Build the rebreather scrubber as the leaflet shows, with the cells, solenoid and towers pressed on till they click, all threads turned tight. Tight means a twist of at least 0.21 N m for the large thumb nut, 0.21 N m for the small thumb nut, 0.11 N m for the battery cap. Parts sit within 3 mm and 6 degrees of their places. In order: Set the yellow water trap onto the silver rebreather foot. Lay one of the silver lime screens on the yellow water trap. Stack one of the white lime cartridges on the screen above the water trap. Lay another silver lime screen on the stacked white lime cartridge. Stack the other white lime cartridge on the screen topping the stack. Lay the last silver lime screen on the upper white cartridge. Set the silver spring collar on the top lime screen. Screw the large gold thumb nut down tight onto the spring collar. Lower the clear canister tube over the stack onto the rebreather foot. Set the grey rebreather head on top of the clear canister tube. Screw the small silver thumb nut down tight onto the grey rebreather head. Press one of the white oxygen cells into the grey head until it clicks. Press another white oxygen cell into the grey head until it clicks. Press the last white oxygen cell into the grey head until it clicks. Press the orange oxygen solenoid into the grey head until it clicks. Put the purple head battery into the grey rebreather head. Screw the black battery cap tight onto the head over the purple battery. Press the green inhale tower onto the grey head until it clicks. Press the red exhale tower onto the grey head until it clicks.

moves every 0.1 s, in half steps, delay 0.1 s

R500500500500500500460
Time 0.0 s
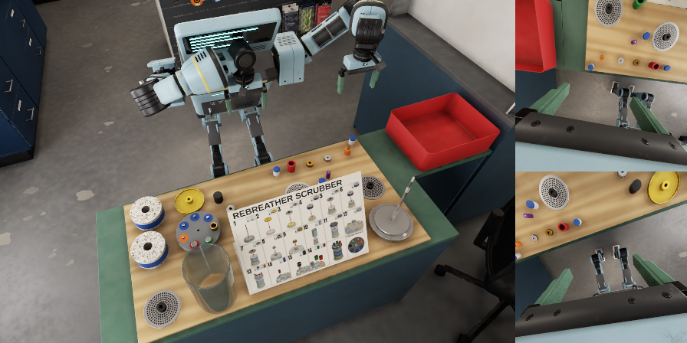C552 R482699476500600499403500477110e411665455 L578693491500600499402500478110e590657566

R487484477500500500460
R469460438500500500460
R458448421500500500460
R461454428500500500472
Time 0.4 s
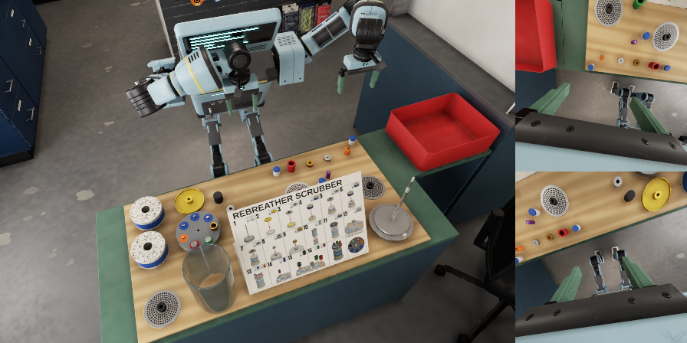C552 R477693465500600500403500477060e405665455 L578693491500600499402500478110e590657566

R472462443
R481472457
R487484475
R494494490
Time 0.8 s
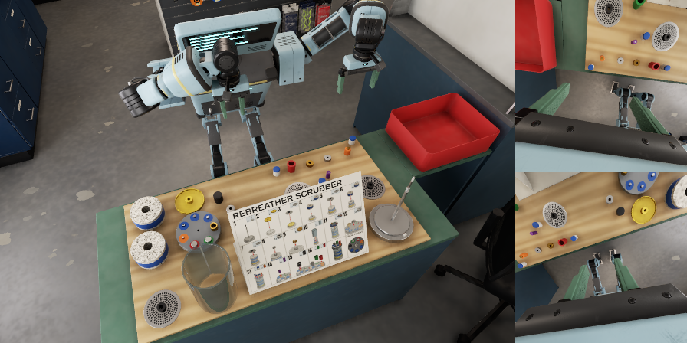C552 R472686455500600500403500477046e402664455 L578693491500600499402500478110e590657566

hold
hold
hold
hold
R500496500 L500496500
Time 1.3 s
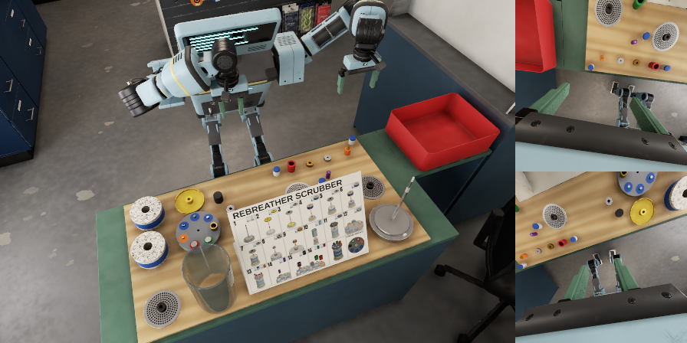C552 R472686455500600500403500477046e402664455 L578693491500600499402500478110e590657566

R500484502e505498497 L500486502e500488502
R500470502e509490496 L500472502e499472504
R500462502498500500500e506472501 L500460502498500500500e497460503
R500454502e502460509 L500452500e496456501
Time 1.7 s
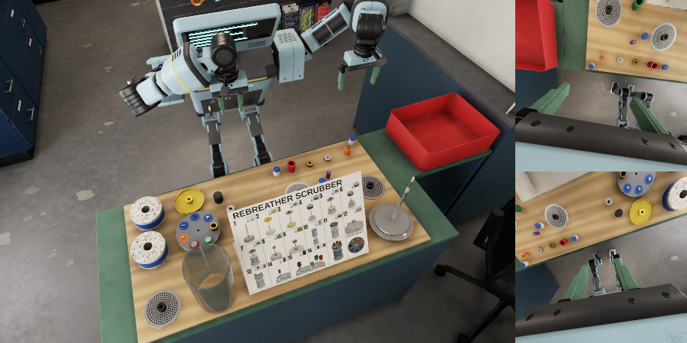C552 R472681456500600499403500477046e403663455 L578688492500600499402500478110e590654566

R500450500e502456511 L500448500e494454499
R500456498e502458509 L500456500e496456501
R500456498e500458508 L500458500e496456501
R500458500e500458508 L500458500e496458501
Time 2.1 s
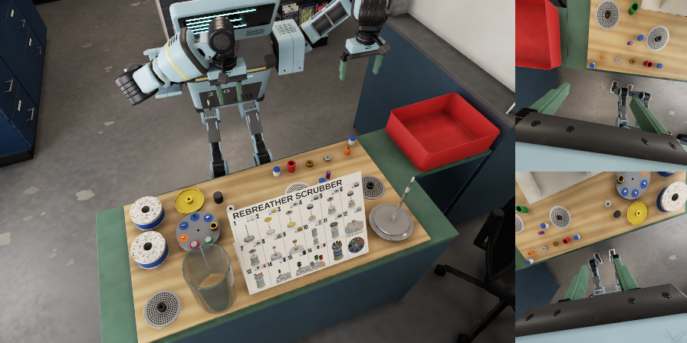C552 R471669456500600499403500477046e404651457 L578676492500600499402500478110e589642566

R500462500e498462508 L500462500e498460500
R500464500e499462506 L500464500e498460502
R500458500e500458508 L500458500e496458501
R500460500e500460508 L500458500e496458501
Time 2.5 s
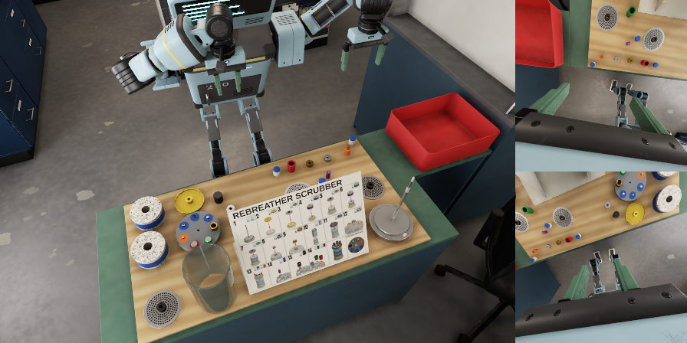C552 R471660456500600499403500477046e404642459 L578667492500600499402500478110e588632567

R500464500e501462506 L500462500e498460500
R502464500e501462506 L500464498e498460500
R502460498e501460506 L500462498e498460500
R500466498e499464504 L500466500e500460500
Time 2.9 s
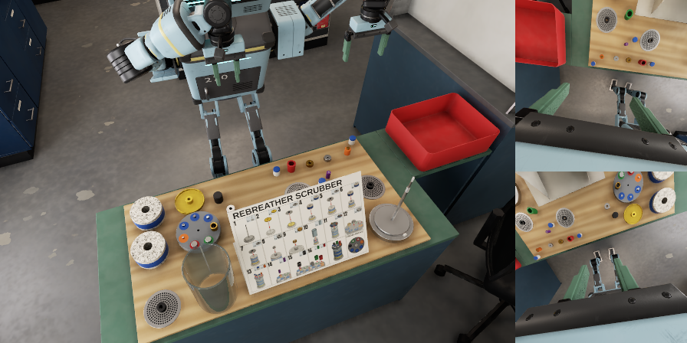C552 R472653456500600499403500477046e404636460 L578660491500600499402500478110e588626567

R500476498e495468503 L500476500e502462500
R500490498 L500490498502500500500
R500500498502500500500
hold
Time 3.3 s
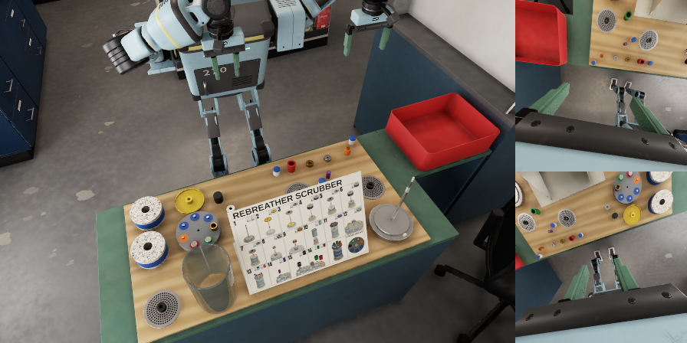C552 R472649455500600499403500477046e403629461 L578656491500600500402500478110e588618566

hold
hold
hold
L500500500
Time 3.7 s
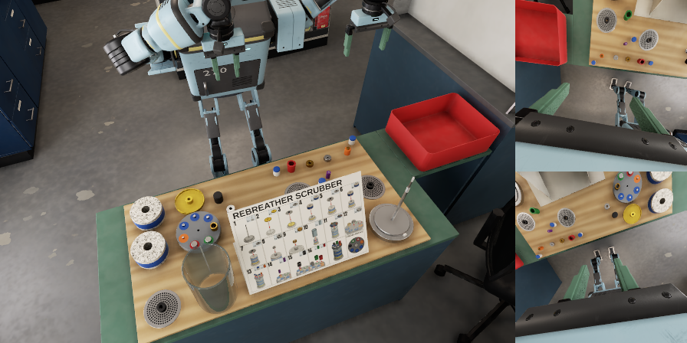C552 R472649455500600500403500477046e403630460 L578656491500600500402500478110e587618566

L503502503
L507502506498498502500
L510504508497496503500
L516506512497494503500
L519510515497494503500e509516523
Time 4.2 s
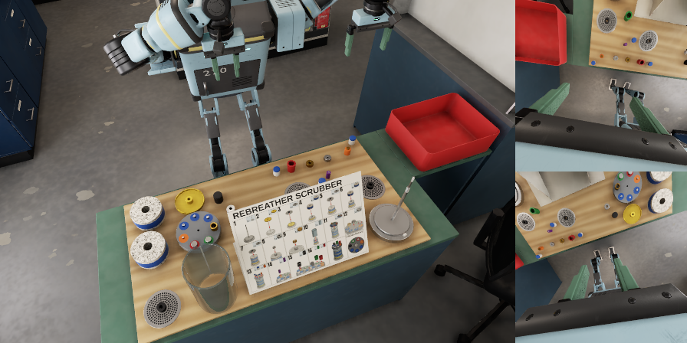C552 R472649455500600500403500477046e403630460 L580657493498600498403498476110e589621569

L521512517495494505500e510520527
L520516519494494507500e514528530
L522522519494494507500e518534529
L522526519494494509500e518540529
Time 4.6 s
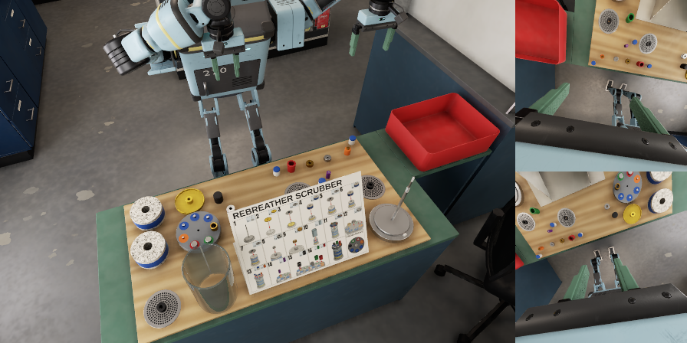C552 R472649455500600500403500477046e403630460 L585660497494600494404493472110e592627575

L519530516494494509500e518546529
L515534516493494511500e521554525
L510536510493496513500e522558521
L503542505493500513500e521562515
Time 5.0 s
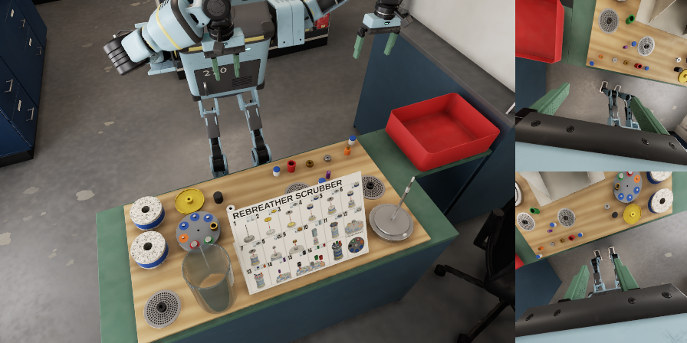C552 R472649455500600500403500477046e403630460 L589667500487598488407484468110e597639580

L496546499493502513500e519562506
L492546492493502513500e518564502
L487544485493502513500e518568492
L480542479493504511500e517566479
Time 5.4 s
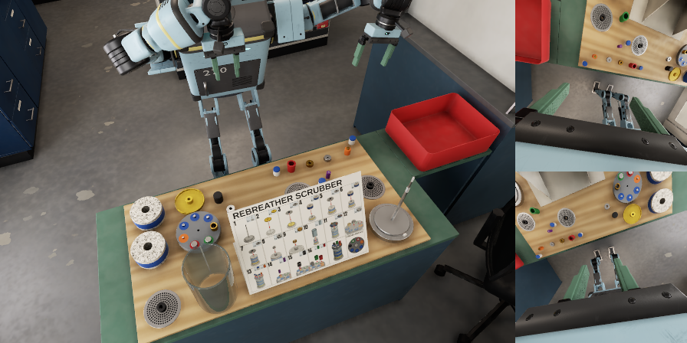C552 R472649455500600500403500477046e403630460 L588677499477596483409473470110e601653580

L474540472493506511500e516566473
L465536466494508509500e512560464
L458530460494512507500e510556453
Re500500500 L450526456495514505500e508550444
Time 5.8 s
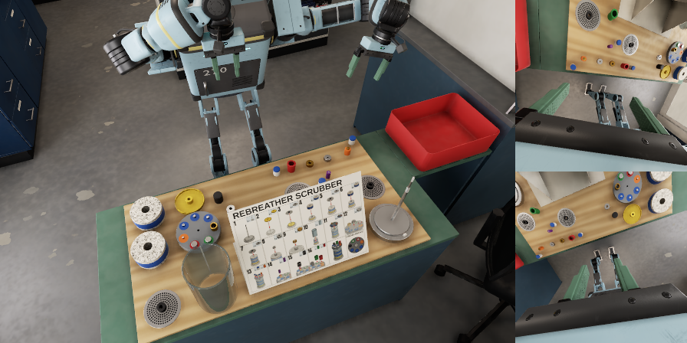C552 R472649455500600500403500477046e403630460 L581685493469593480410464477110e604667572

L445518453495514503500e506536438
L439512452494516501500e502528435
L435508453494518499500e499522432
L432502454495520495500e496514427
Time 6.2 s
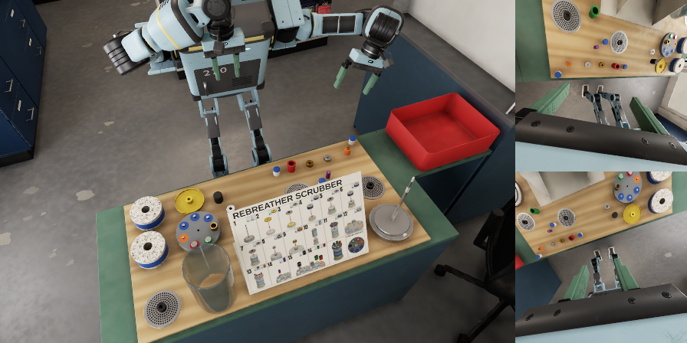C552 R472649455500600500403500477046e403630460 L571689484465591480408462487110e605673562

L431496458493520492500e492502426
L433494463494518490500e490494432
L434490465492518488500e487486431
L437488470493518486500e485478437
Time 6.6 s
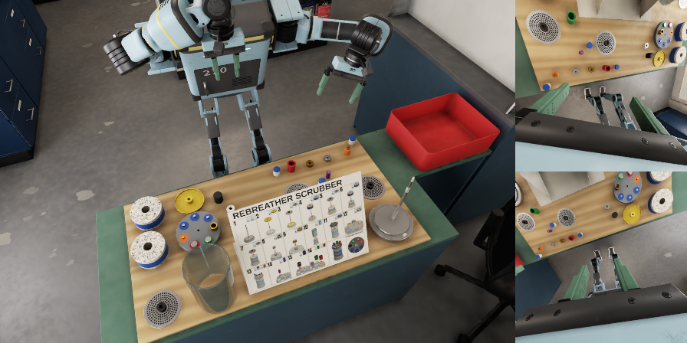C552 R472649455500600500403500477046e403630460 L556689474467593482406467502110e603674546

L440488474493516486500e482474441
L446488478493514484500e482472445
L451488481493514484500e481472449
L456486484493514484500e479468454
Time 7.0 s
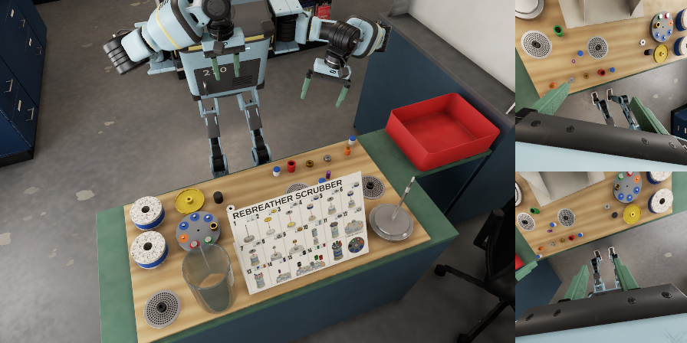C552 R472649455500600500403500477046e403630460 L542686468477595480404480517110e598667530

L462486487493512486500e481464465
L466488488493510486500e482466469
L471492492495508487500e482470471
L477492493496506489500e486476479
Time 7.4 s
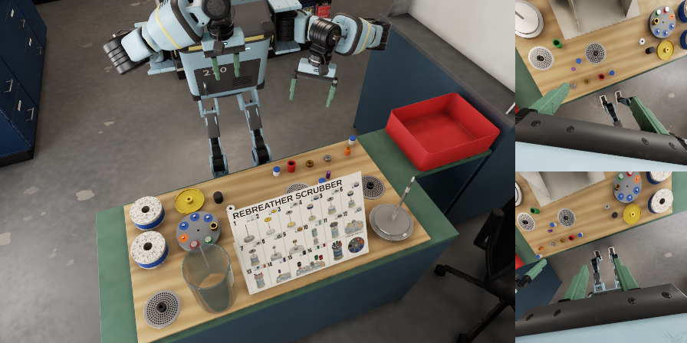C552 R472649455500600500403500477046e403630460 L533684465486596478404492526110e594660522

L483492494496504491500e488482481
L486496497497504493500e488486487
L490498498497504495500e492486492
L494498499499502496500
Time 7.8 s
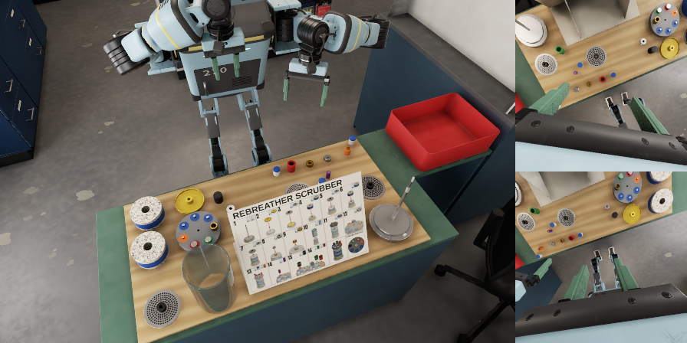C552 R472649455500600500403500477046e403630460 L530682464491597476404499529110e592656519

hold
hold
hold
hold
R502500502500500498500
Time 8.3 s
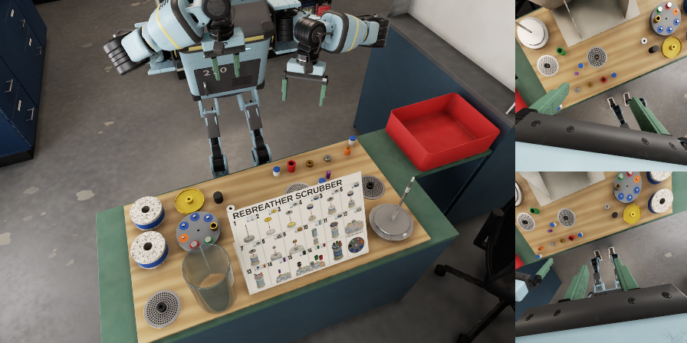C552 R472649455500600500403500477046e403630460 L529682464493597476405500530110e592656519

R505502505503502497500
R508502508506502493500
R514502511508502490500e494502499
R517502514511504488500e492500500
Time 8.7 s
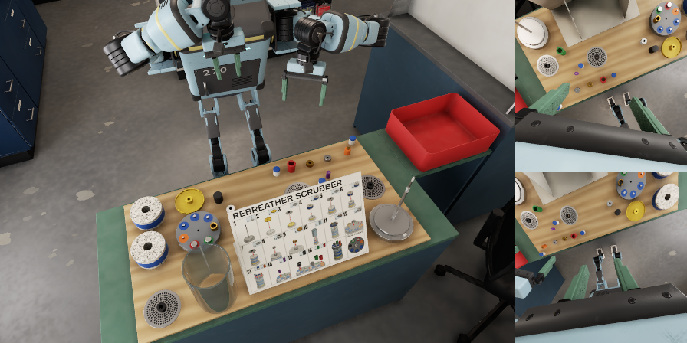C552 R474649457505600503402506479046e403630460 L529682464493597476405500530110e592656519

R520500519514504485500e492502498
R525498524516506481500e491506496
R528496529521508480500e486506497
R532494532523508479500e488504497
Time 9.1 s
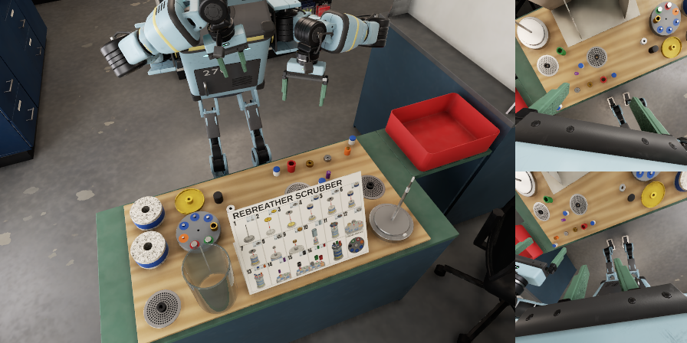C552 R479649462519597515403521485046e401631460 L529682464493597476405500530110e592656519

R533488536526510477500e489508495
R535482538530514476500e485510495
R536474539537516473500e480510496
R536468539541516474500e482510496
